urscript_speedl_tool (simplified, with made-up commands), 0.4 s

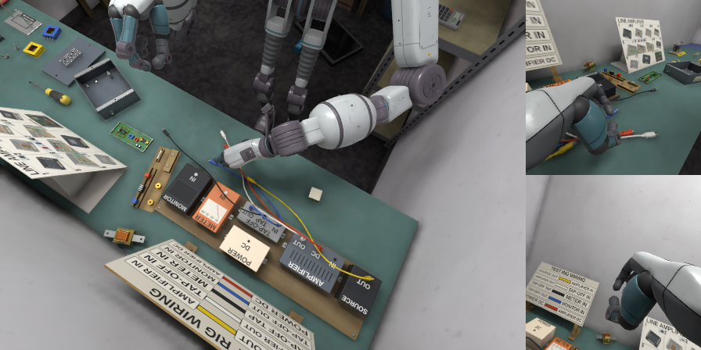R -211 416 363, 4 73 -68, -36 -63 -69, 5, tips 24 40 133, 26 77 135, 9 54 93. L -93 791 357, -35 84 42, 80 4 60, 5, tips 24 -40 133, 27 -77 135, 8 -54 93. Base. Camera 1650, 2 94 33, 100 -3 0

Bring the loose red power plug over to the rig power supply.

right: speedl(in_tool([0.000, 0.000, 0.000, 0.00, 0.00, 0.00]), a=5)
right: rq_move(244)
right: set_thumb([0.000, 0.000, 0.000])
right: set_index([0.000, 0.000, 0.000])
right: set_middle([0.000, 0.000, 0.000])
left: speedl(in_tool([-0.031, 0.019, 0.032, -0.06, 0.04, -0.04]), a=5)
left: rq_move(244)
left: set_thumb([0.000, 0.000, 0.000])
left: set_index([0.000, 0.000, 0.000])
left: set_middle([0.000, 0.000, 0.000])
set_base([0.000, 0.000, 0.000])
